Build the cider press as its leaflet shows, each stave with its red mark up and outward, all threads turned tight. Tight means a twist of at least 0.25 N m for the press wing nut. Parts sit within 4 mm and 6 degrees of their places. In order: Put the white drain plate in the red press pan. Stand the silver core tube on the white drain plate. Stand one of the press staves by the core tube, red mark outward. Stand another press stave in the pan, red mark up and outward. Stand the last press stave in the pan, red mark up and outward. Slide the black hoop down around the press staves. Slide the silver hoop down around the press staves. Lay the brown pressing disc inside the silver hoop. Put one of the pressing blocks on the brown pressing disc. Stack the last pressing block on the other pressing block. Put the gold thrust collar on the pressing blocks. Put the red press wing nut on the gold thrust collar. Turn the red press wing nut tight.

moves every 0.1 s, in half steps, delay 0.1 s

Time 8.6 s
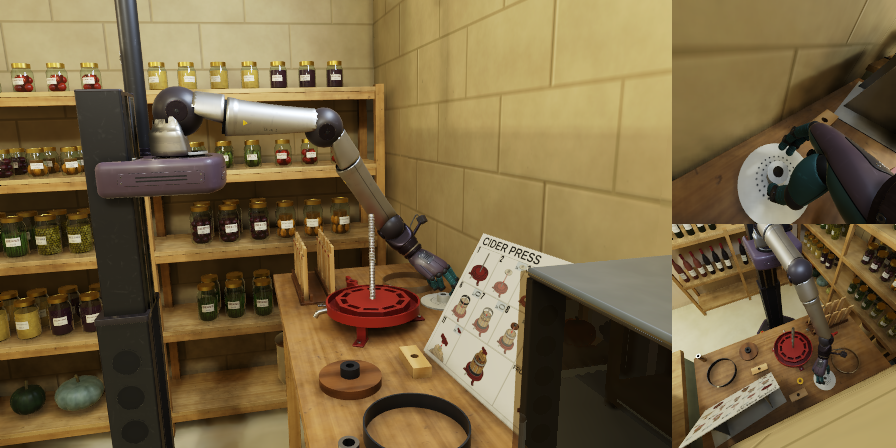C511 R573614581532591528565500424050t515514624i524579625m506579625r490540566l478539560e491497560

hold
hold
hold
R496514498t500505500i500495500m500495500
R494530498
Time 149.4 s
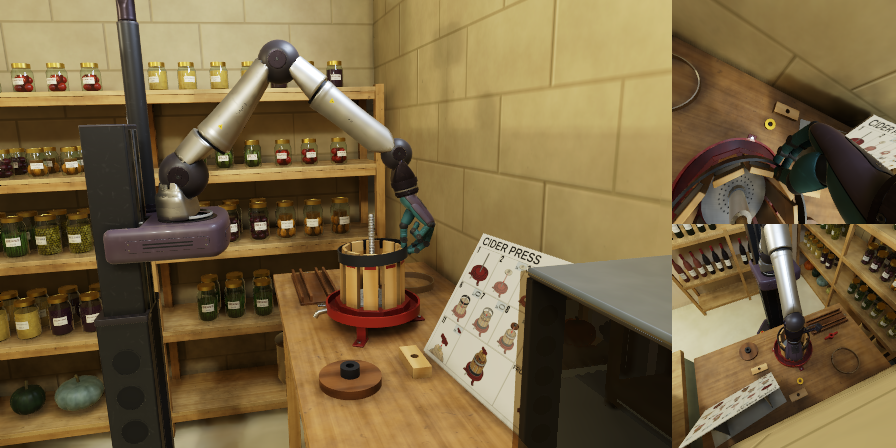C511 R542575545459591500591541491000t515539624i524553625m506554625r490543556l478541551e468461543

R500512498
R498506498
hold
hold
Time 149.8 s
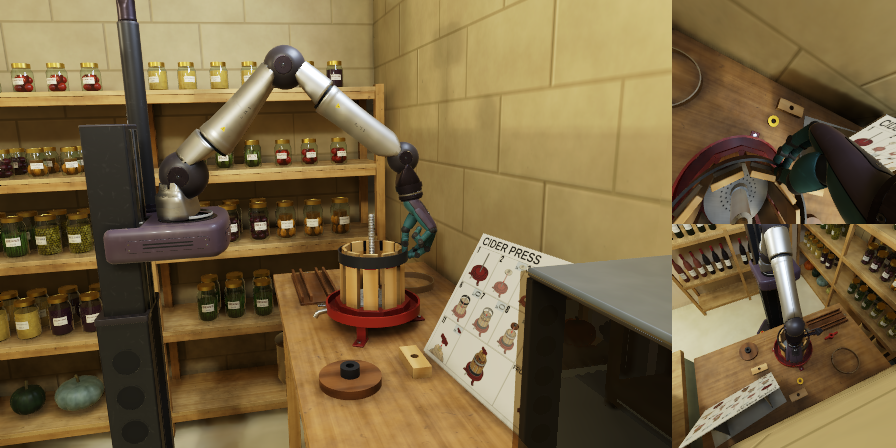C511 R542576545457590500590543491000t515539624i524553625m506554625r490543556l478541551e470463543

hold
hold
hold
R500514498500500504500
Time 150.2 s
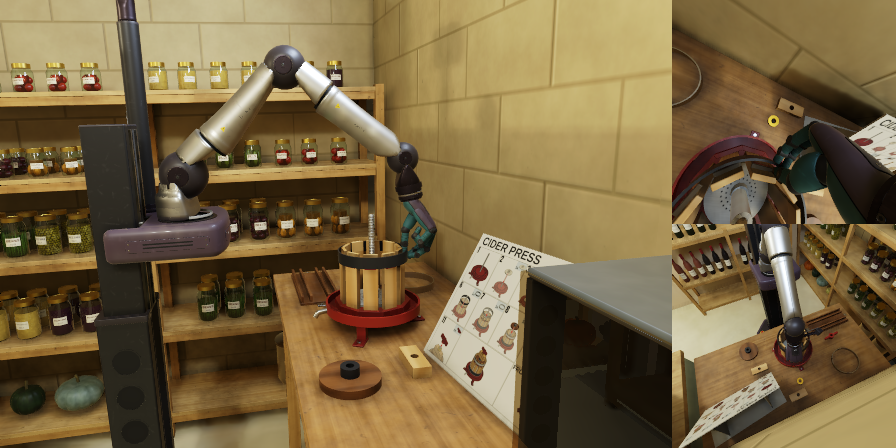C511 R542576545457590500590543491000t515539624i524553625m506554625r490543556l478541551e470463543

R500532496502502508500
R498548496
R498556498
R496556500500500502500
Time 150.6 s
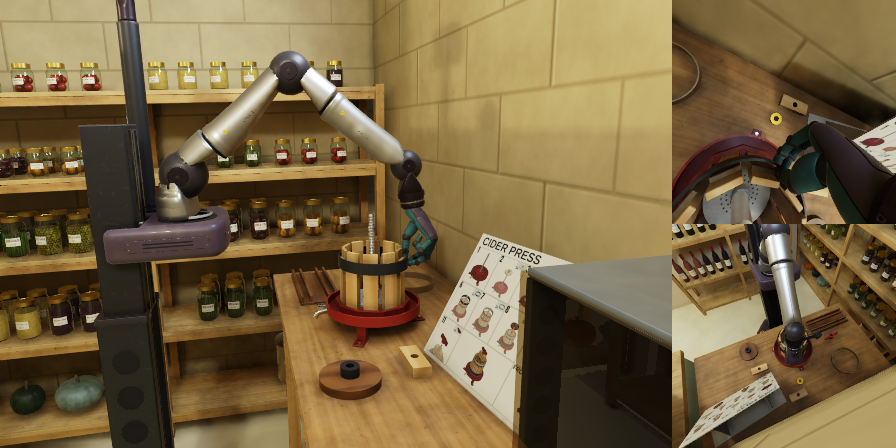C511 R542584544454589501588546491000t515539624i524553625m506554625r490543556l478541551e474467542

R496558500
R496558500
R496558500
R496558500
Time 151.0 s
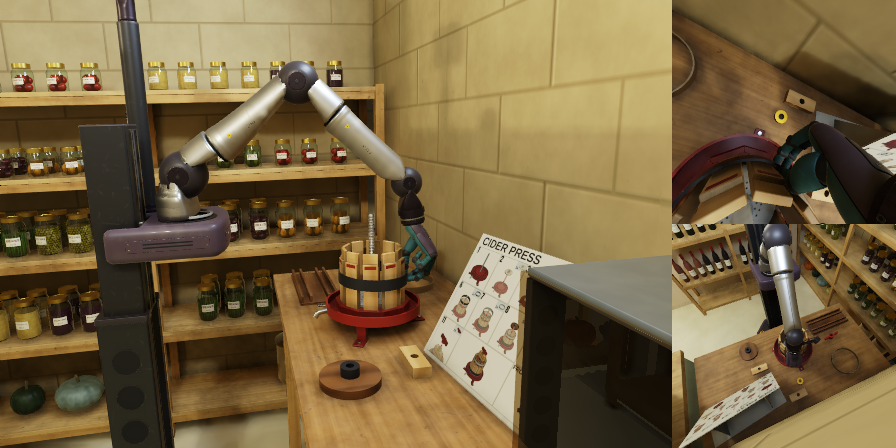C511 R542594544453588501588547491000t515539624i524553625m506554625r490543556l478541551e478473543

R496556498
R496544498
R496530498
R496514500
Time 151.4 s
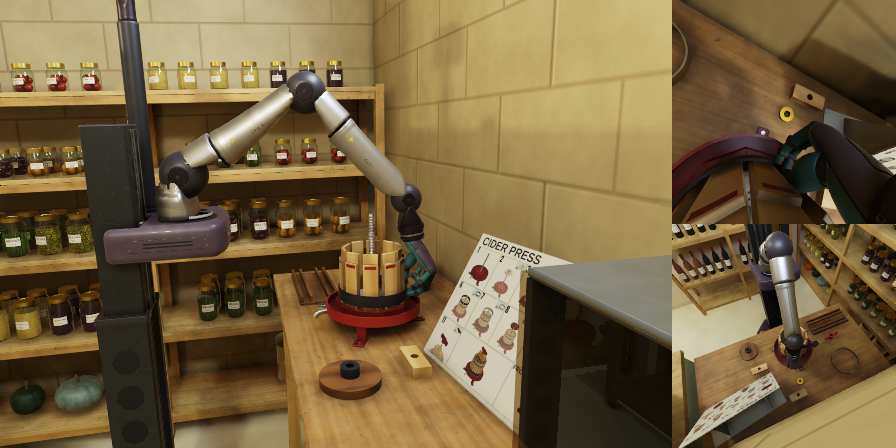C511 R542602544453588501588547491000t515539624i524554625m506554625r490543556l478541551e481478543

R498506500
hold
hold
hold
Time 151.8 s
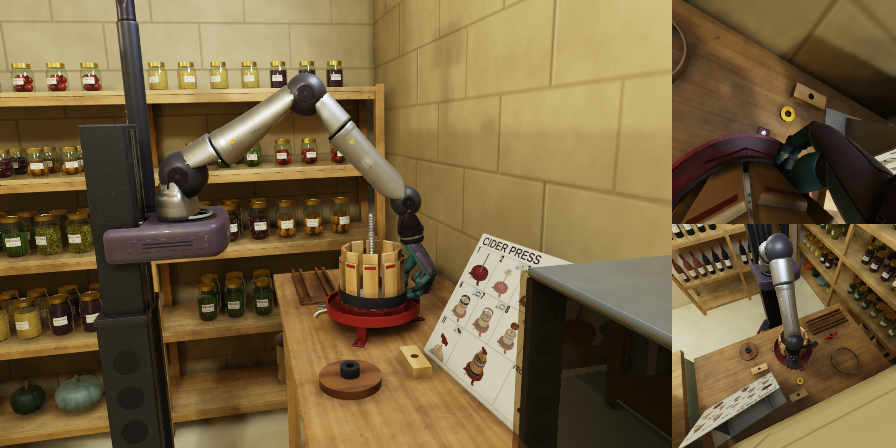C511 R542603544454589501588546491000t515539624i524553625m506554625r490543556l478541551e482478543

hold
Rt501508497i499497499m500497499
Rt500503500i500499500m500499500
R498500500t500499500i500501500m500501500
Rt500497500i500504500m500504500
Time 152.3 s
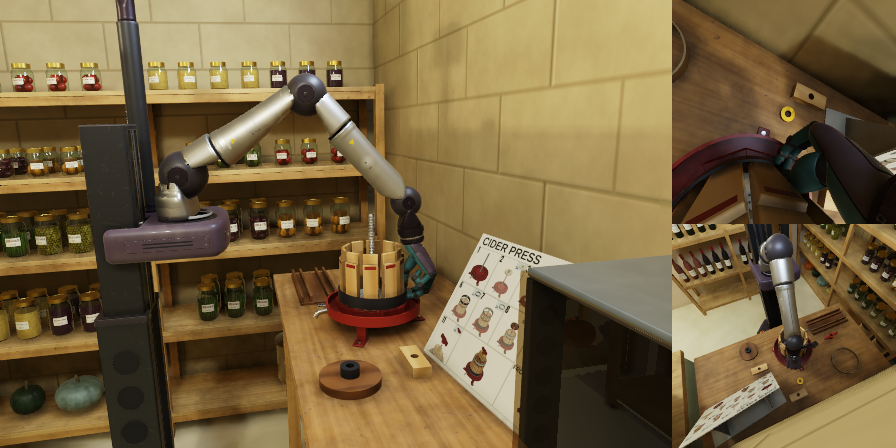C511 R542603544454589501588546491001t515537625i524553625m506554625r490543556l478541551e482478543

Rt500497500i500504500m500504500
Rt500497500
hold
Rm500501500
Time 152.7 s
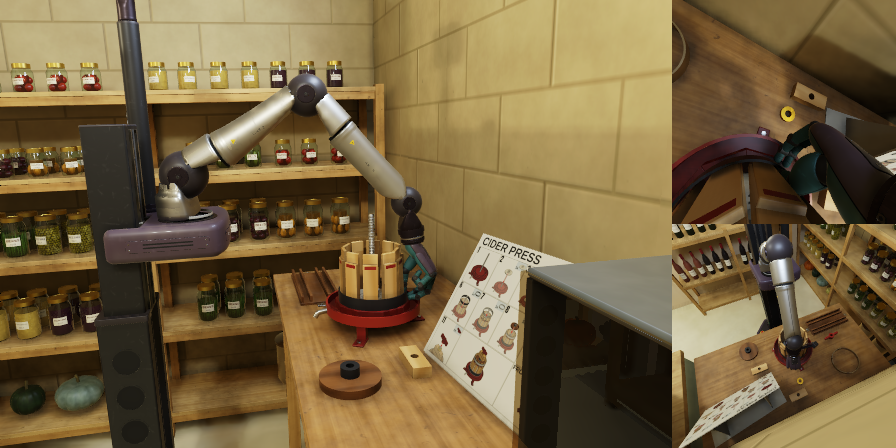C511 R542603544453588501588547491006t515536624i524557625m506558625r490543556l478541551e482479543

Rt500497500
R498498500i500501500
R502494500t500497500
R512476498t500497501
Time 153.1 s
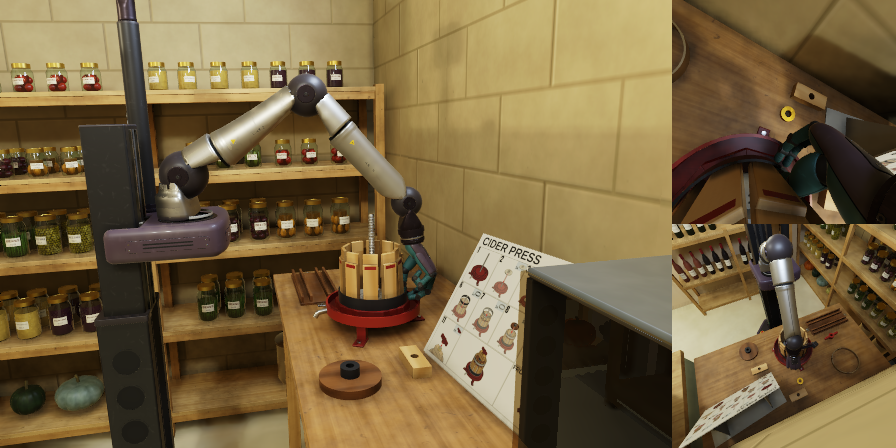C511 R542603544453588501588547491008t515535624i524558625m506558625r490543556l478541551e482479543

R526454497t500494500i500504500m500504500r500499502l500499501
R536434497500502498500t500493500i500504500r500497503l500499503
R542430505500508498500t500495500i500504500r500498506
R535452537500528496500t500499501i500502501m500502501r500500504l501499506
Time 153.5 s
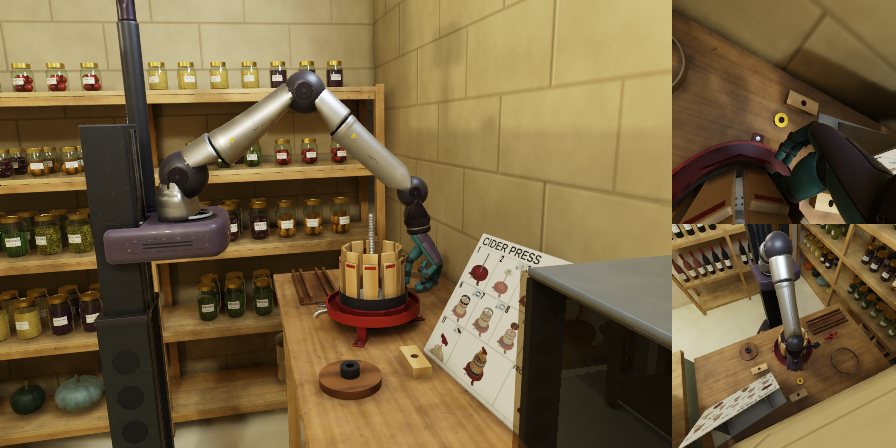C511 R548594544454589502588546490019t515528624i524562625m506562625r490540559l478540553e480476543

R524478575500550496500t500502501r500500503l501500504
R515504600500566494500t500503500i500501500r500500502
R511518608498572494500r500500502l500500502
R511526610498572494500r500500502
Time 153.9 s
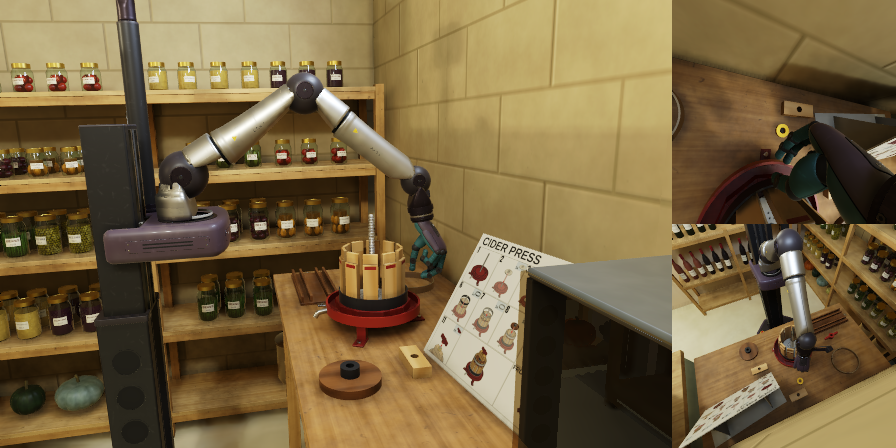C511 R552592560460590517581544460018t515530624i524563625m506563626r490541563l478540558e480478557

R511532610496572494500r500500502
R511536610496572494500r500500502
R511540610496572492500l501499501
R509544610496572494500
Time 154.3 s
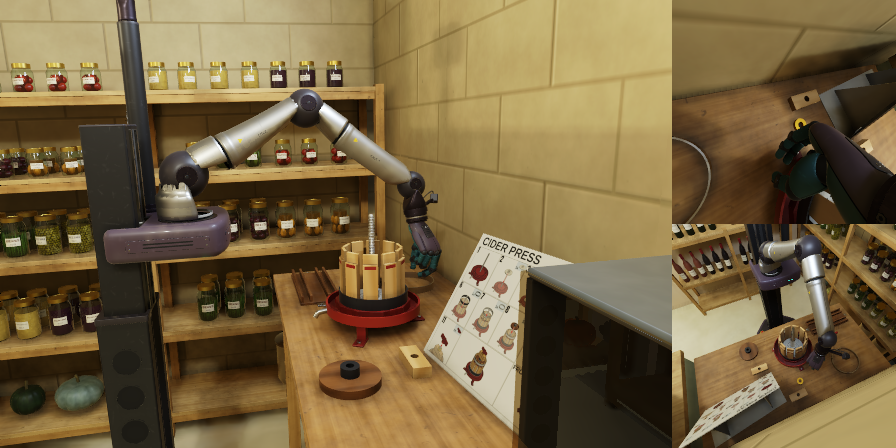C511 R555598580473592530558540429018t515531624i524563625m506563626r490541565l478540559e478488575

R509548610496572494500r500499501
R507556602496568496500
R507562590496560496500
R504558558498540498500
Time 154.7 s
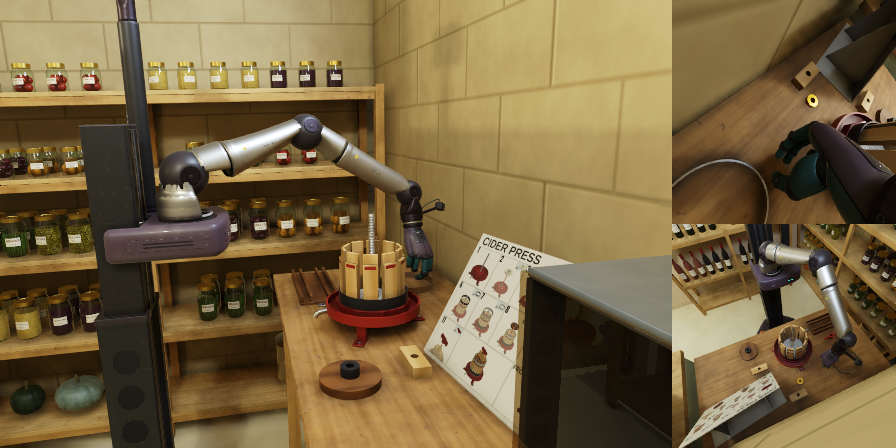C511 R557608598489593535525536410018t515531624i524563625m506563626r490540566l479539560e478505587

R501546528500520498500
R500526506
hold
hold
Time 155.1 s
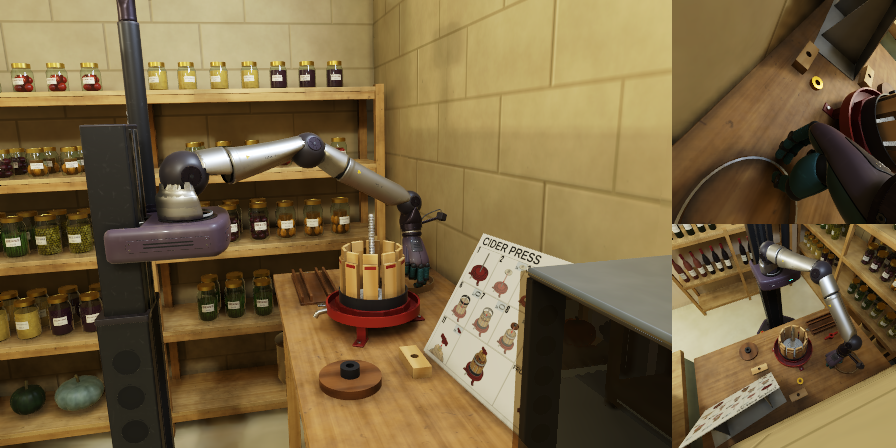C511 R558614603493593535517536408018t515531624i524563625m506563626r490540566l479539560e478513589

R498498498500500500500
hold
R498498496
hold
hold
R498498496
hold
R498498496
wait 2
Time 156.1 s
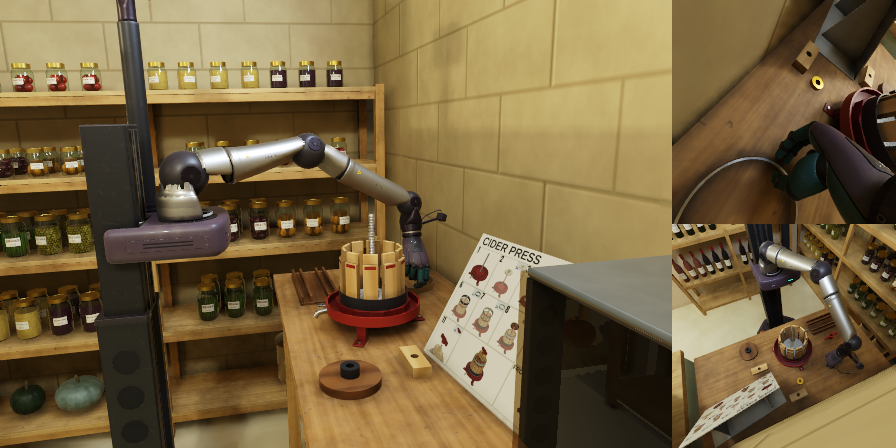C511 R558614602493593535517536408018t515531624i524563625m506563626r490540566l479539560e479513588

R498514498t500502500m500498499
R498530498t501507498i500498499m500496498r500501498l500500499
R498540498t500502499i499500500m500499499r500501500l500501500
R498532498t500506498i500497499m500497499r500500499l500500499
R496520496t501509498i499495499m500495499r500500497l500500497
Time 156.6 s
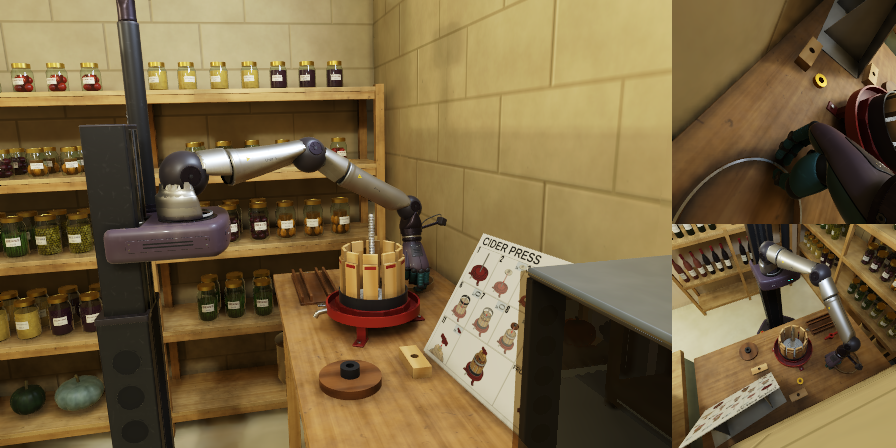C511 R558619602493593535517536408012t516535623i523563625m506561624r490541566l479539559e479518588

R498506498t501511496i499494498m500494498r500500497l501500497
Rt501509497i499496499r500500497
Ri500497500m500497499r500500497l501501498
Rl500500498
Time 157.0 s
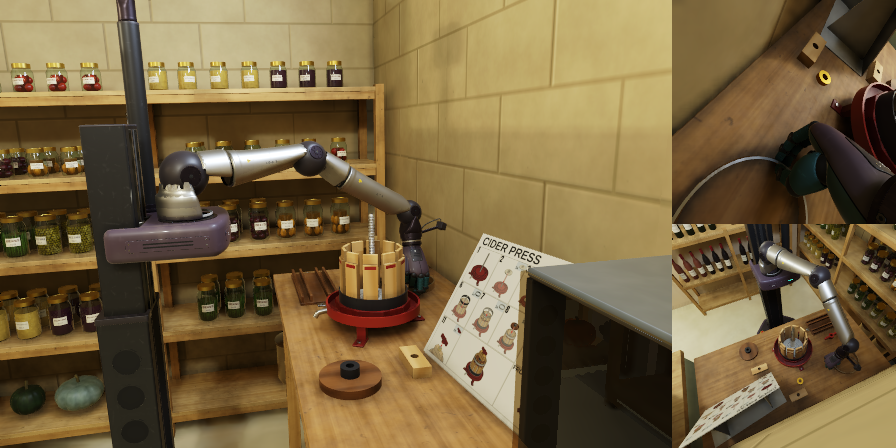C511 R558621602493593535517536408000t516542621i523557623m506557623r490540562l479540556e479519588

R498496498m499496499r500500497l500500498
R498478498t500507498i500497499r500501497l500500498
R498454496m500495498l500501498
R494420490500502500500r500501498l500501498
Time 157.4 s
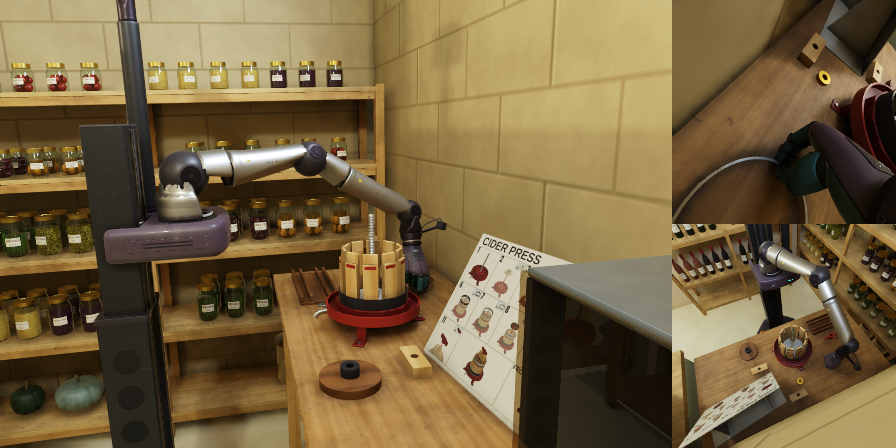C511 R558620602493593535517536408000t516541622i523556624m506556624r490541559l479540553e479516588

R487396482500504500500t501508497r500501498l500501498
R477380467500508500500t501509497
R467374453500510500500r499501499l500501499
R462376441498514500500m499496499r499501499
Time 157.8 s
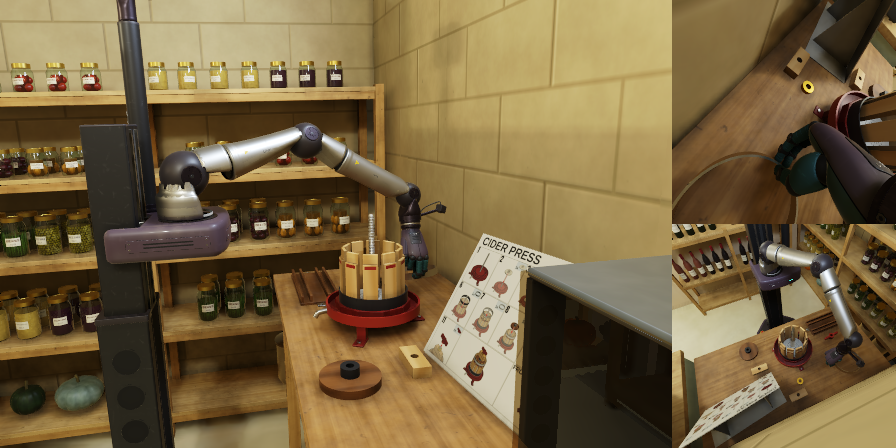C511 R555600598495594535514535408001t516540623i523556624m507556623r490542557l478541551e475498589

R456380433498516500500
R452386427498518500500
R448390422498518500500
R446394418498520502500
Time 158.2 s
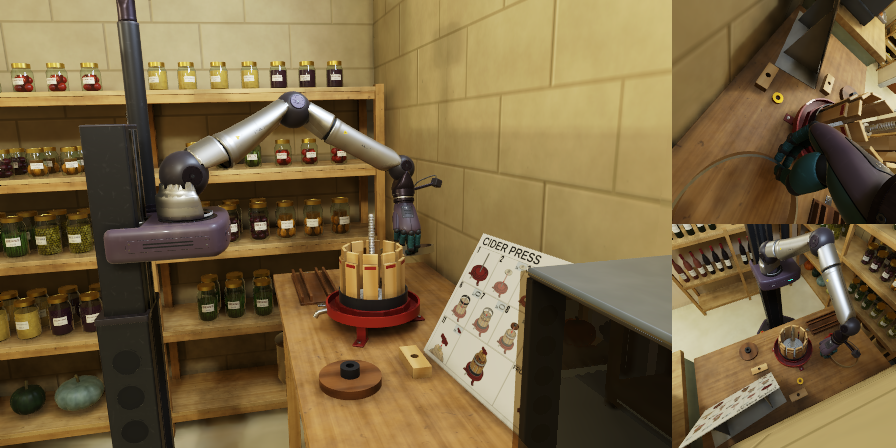C511 R547579586499594534505534406001t516540623i523556624m506556624r490542556l478542551e466478586

R444396414498520502500
R442400412498522502500
R441404410498522500500t501511496i499496499m500495498
R439408406498522500500
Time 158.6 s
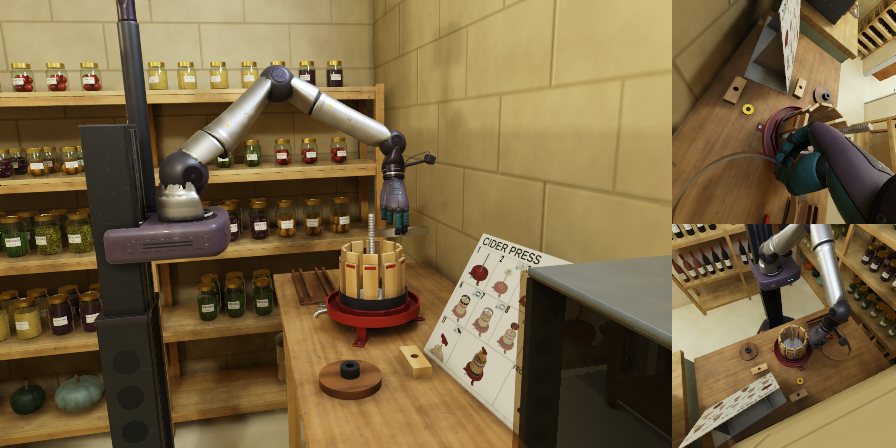C511 R538562571503594533492533406000t516541623i523556624m506556624r490542556l478542551e456463580

R439412404498522502500
R437418400498524502500
R433426396496526502500
R429438392496526502500
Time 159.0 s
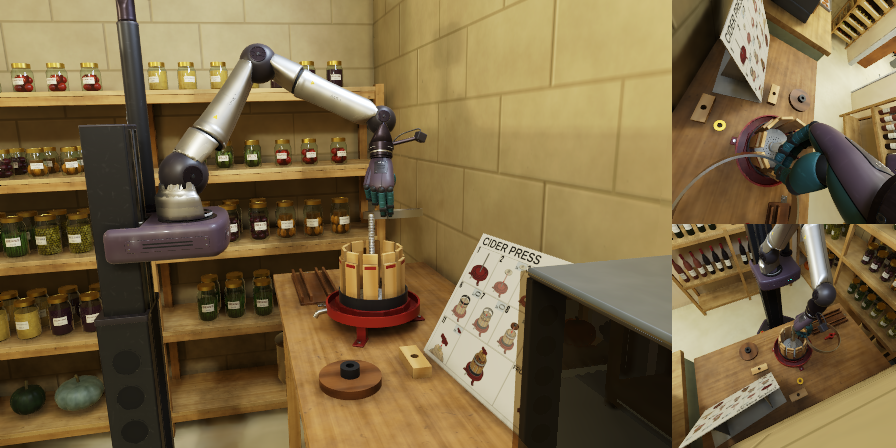C511 R527547554508595531479532408000t516541623i523556624m506556624r490542556l478542551e446452573

R427454390496526502500
R429488390498526502500
R435526398498524502500
R450564425498518502500
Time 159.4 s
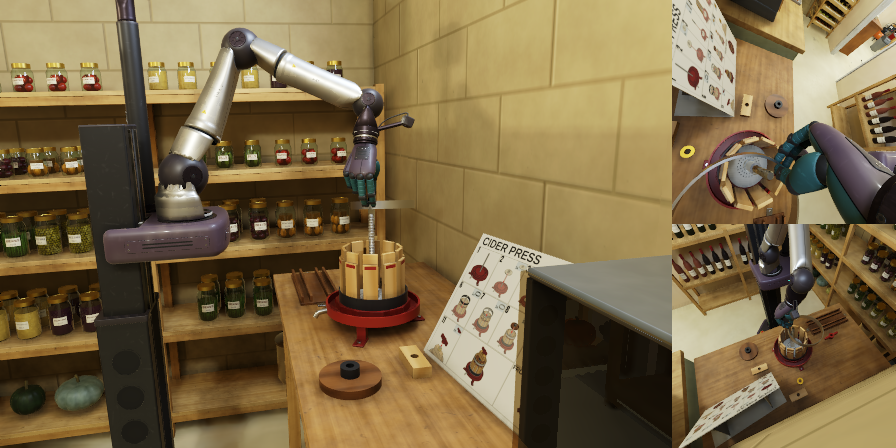C511 R516543537511595528466530411000t516541623i523556624m506555624r490542556l478542551e440447566

R469584453498512500500
R485576480
R492554492
R496526496
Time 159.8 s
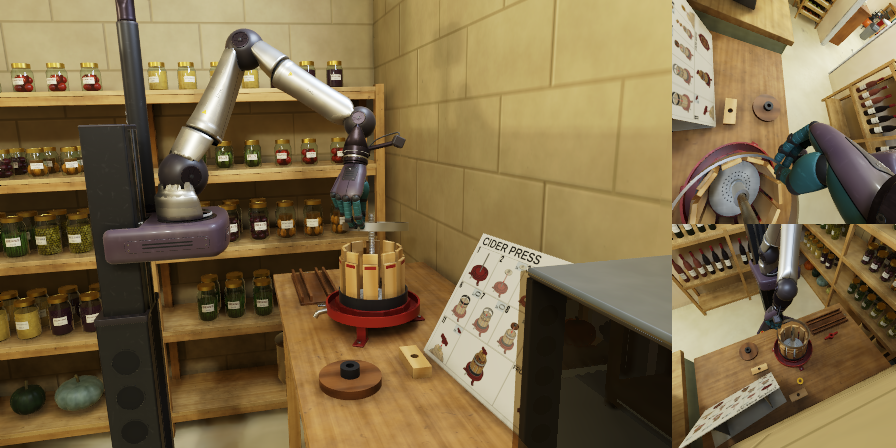C511 R511557529512596526460529413000t516541623i523556624m506556624r490542556l478542551e445450568

hold
R498502498
hold
hold
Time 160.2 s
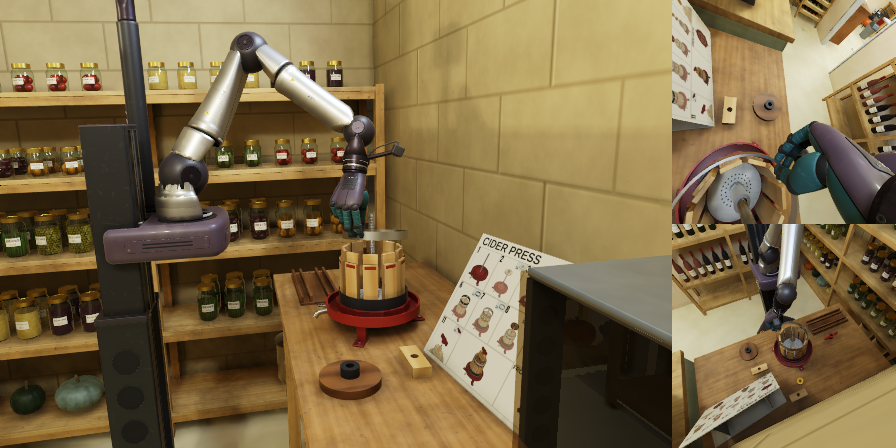C511 R511558529512596526460529413000t516541623i523556624m506556624r490542556l478542551e446450568

hold
hold
hold
R498498500
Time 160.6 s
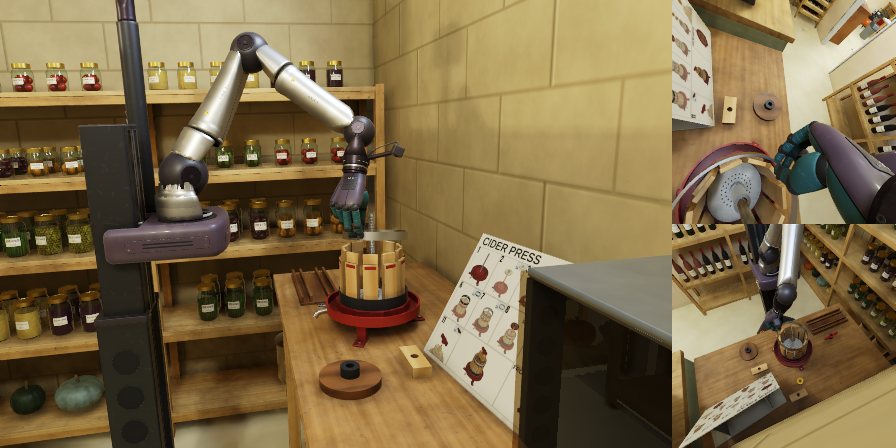C511 R511559529512596526460529413000t516541623i523556624m506556624r490542556l478542551e446450568

hold
hold
hold
R500496498506496500500
R500496498510490502500
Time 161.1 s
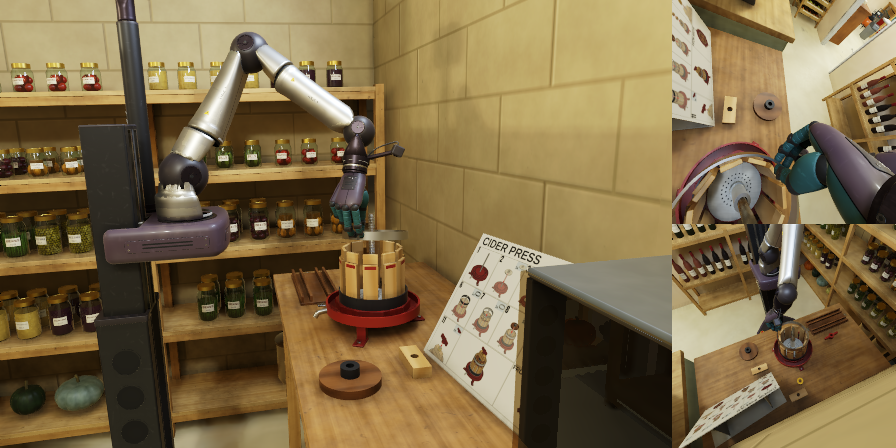C511 R511558530512596527460529413000t516541623i523556624m506556624r490542556l478542551e446450568

R502506502510484506500
R504518508508484508500
R504528510504488506500
R504532508
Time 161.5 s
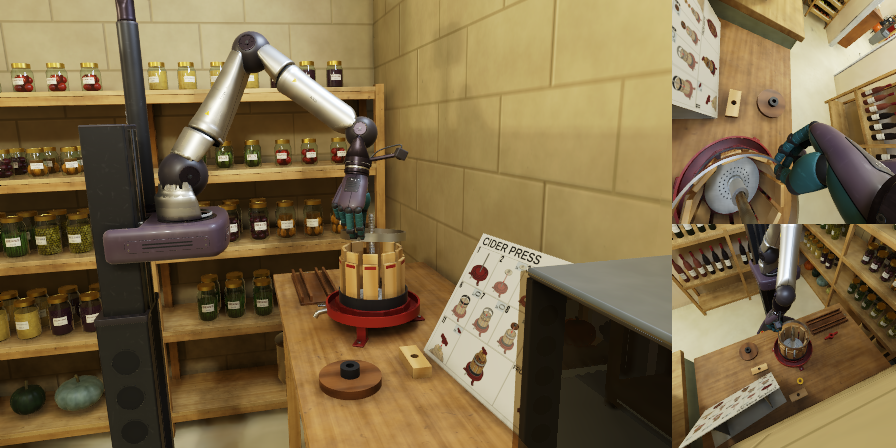C511 R512562531505595532467532411000t516541623i523556624m506555624r490542556l478542551e449451566

R500528500502498500500
R496522494504500498500
R492514486
R489510482506500496500
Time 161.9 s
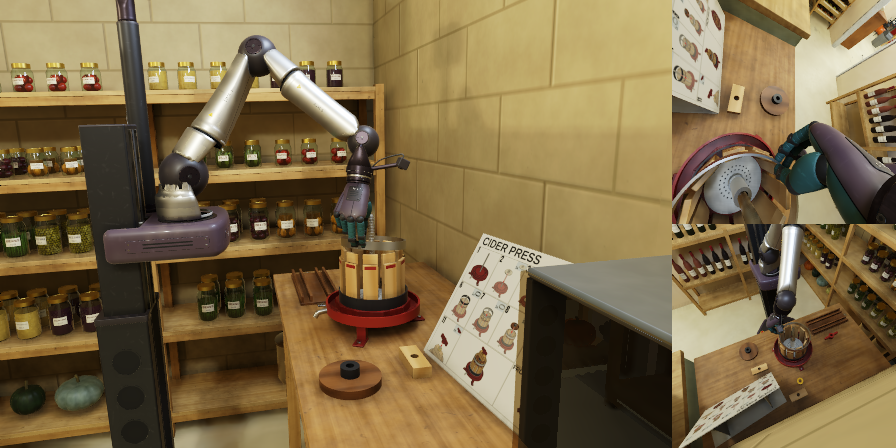C511 R512566530506594533467533412000t516541623i523556624m506555624r490542556l478542551e451452566

R489516480514500492500
R491524482520500491500
R496524486518498491500
R498518490512496494500
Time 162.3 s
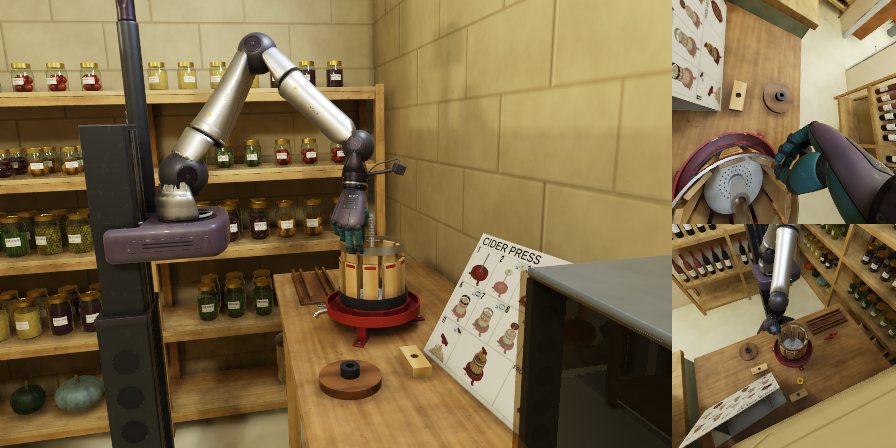C511 R511569528510590542470543415000t516541623i523556624m506555624r490542556l478542551e452451561

R496510496506500496500
R492506500504506498500
R494506500502504500500t499511496i499495499r500501500
R500504498500496500500
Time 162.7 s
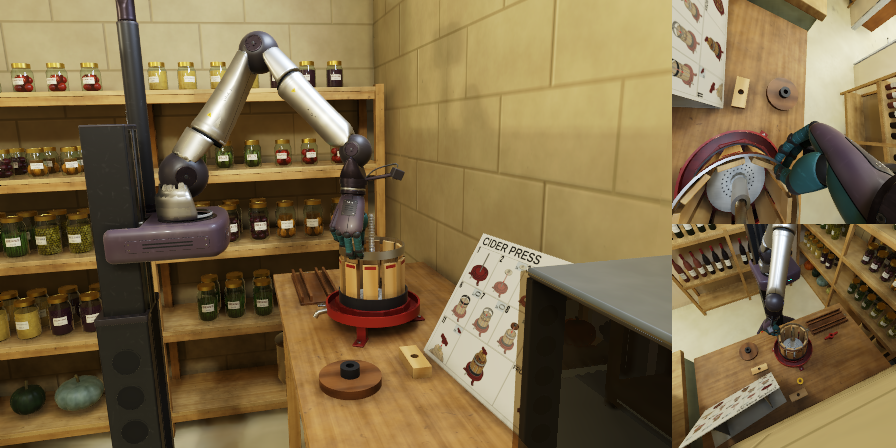C511 R510571528511589544469545417000t516541623i523556624m506555624r490543556l478542551e453451559

R502506498500496500500
R498504498500500500500
hold
R496504500
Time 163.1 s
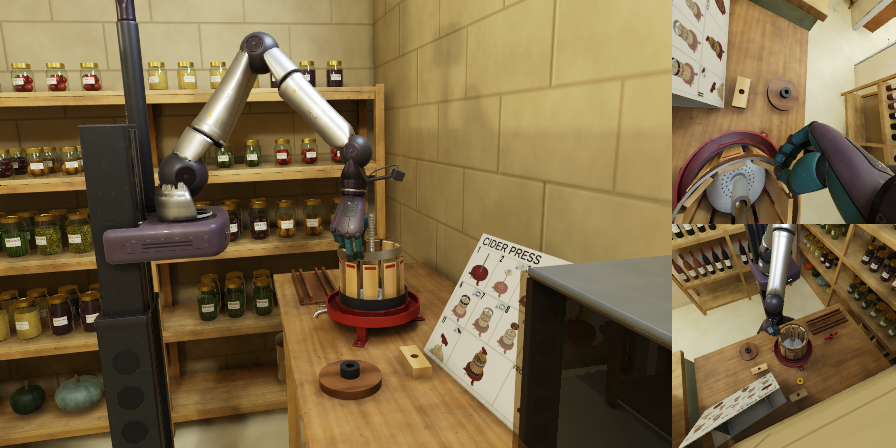C511 R511571528511589544470545416000t515540623i523555624m506555624r490543556l478542551e454452559

hold
Rt502512495
hold
hold
R496496500
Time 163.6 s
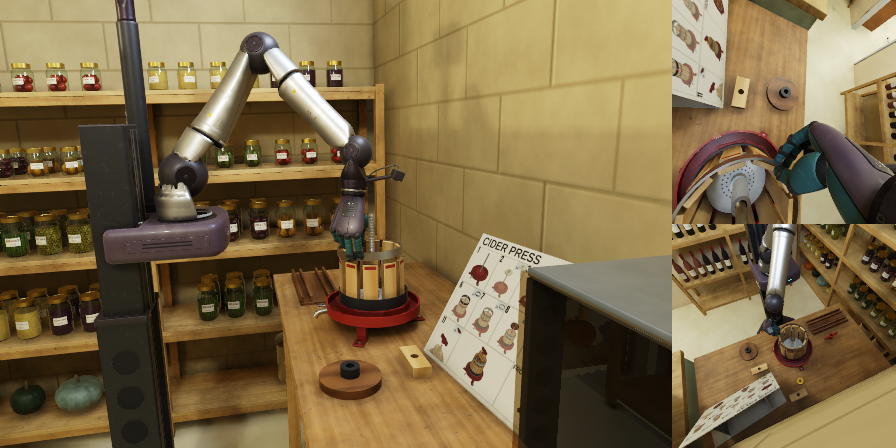C511 R511571528511589544470545416000t515540623i523555624m506555624r490543556l478542551e454452559

R496484500
R496466500
R498450498
R500442500498502502500
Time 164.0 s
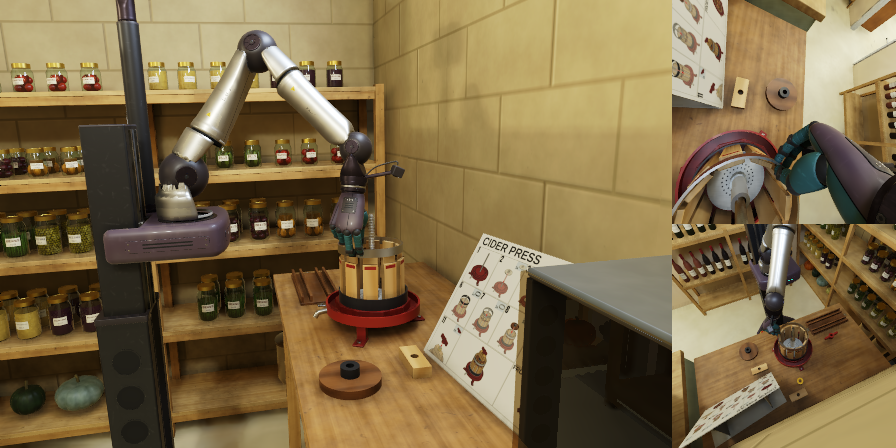C511 R510565528511589544469545416000t516540623i523555624m506555624r490543556l478542551e451450559

R502440502498504506500
R504454506496506508500
R504472506496506510500
R504486506496506510500
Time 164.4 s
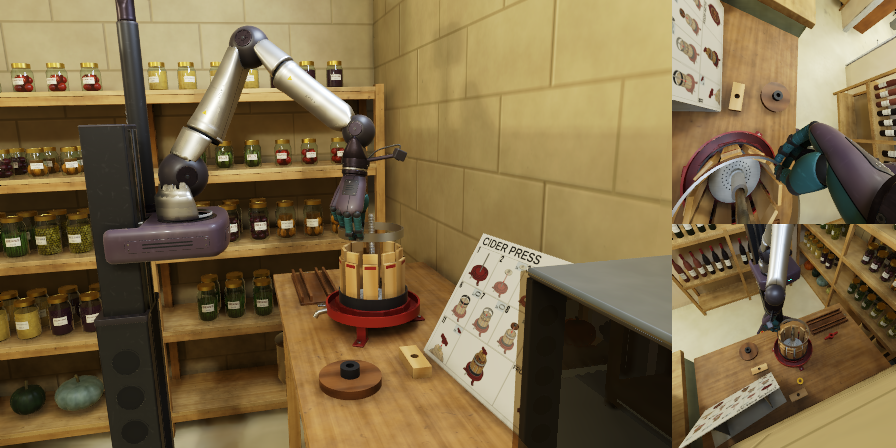C511 R511558529508591541465542416000t516541623i523555624m506555624r490543556l478542551e447448560

R502492504498506510500
R502494502
hold
hold
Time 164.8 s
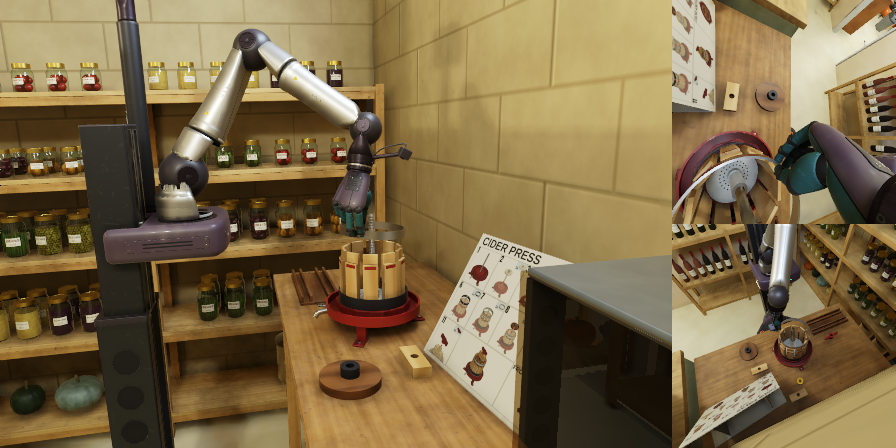C511 R512558529505592540461539416000t516541623i523555624m506555624r490543556l478542551e449450562

hold
R498498500498500498500
R496500500494500496500
R498508506490498496500
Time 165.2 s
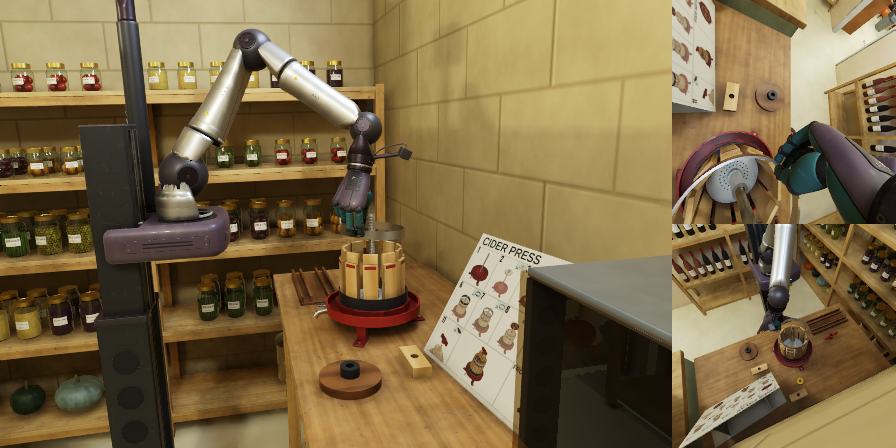C511 R512558530506592538462538416000t516541623i523555624m506555624r490543556l478542551e449449562

R502520510486496498500t502513495i499495498m500496499
R504530510
R502534508
R500530500500500498500
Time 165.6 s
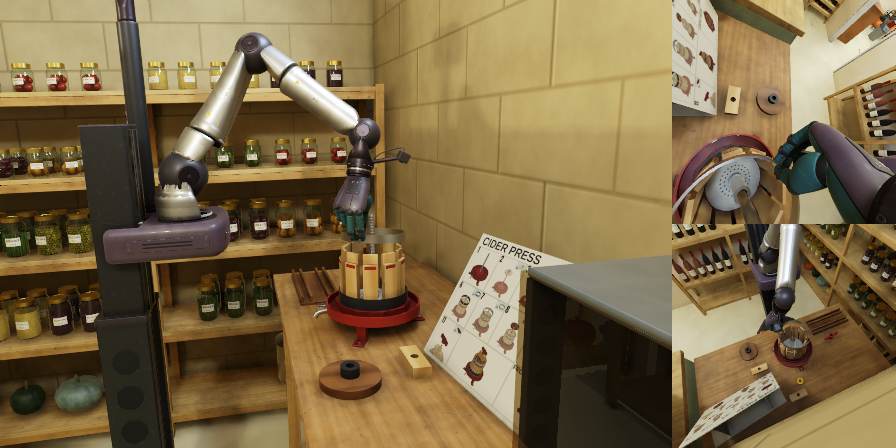C511 R512562531506594533463533413000t516541623i522555624m506555624r490543556l478542551e450452566

R494522494
R492514486504500496500
R491510482506500496500
R491516480512500492500
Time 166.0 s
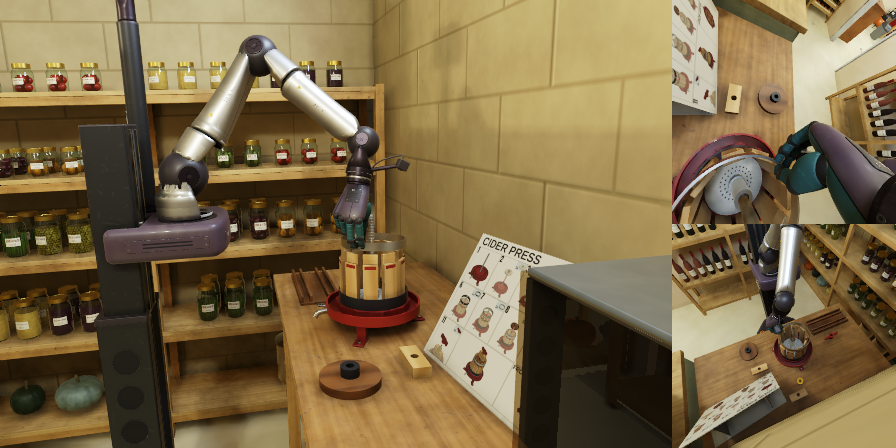C511 R512566530508594534464535414000t516541623i522555624m506555624r490543556l478542551e452452565

R491524482520500491500
R496524486518498491500
R498518488514496494500
R496510496506500498500
